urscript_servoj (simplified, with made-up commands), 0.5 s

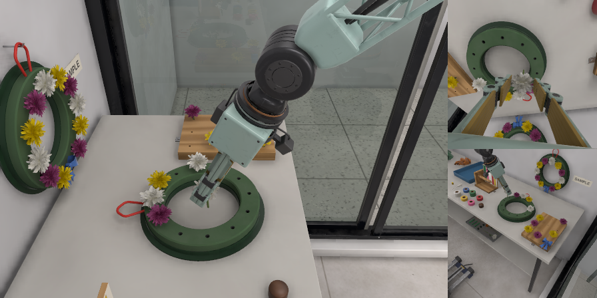R joints 20 32 103 -7 20 10, 857 -323 130, 38 -19 -90, 42 91 -1, 56. Torso joints 55. Base. Camera 812 238 655, 2 -80 -61, -100 -2 -1
servoj([0.3570, 0.5501, 1.7991, -0.1144, 0.3560, 0.1786])
rq_move(174)
set_torso([0.055])
set_base([0.000, 0.000, 0.0000])

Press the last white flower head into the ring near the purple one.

servoj([0.3168, 0.5759, 1.8461, -0.1587, 0.2960, 0.2514])
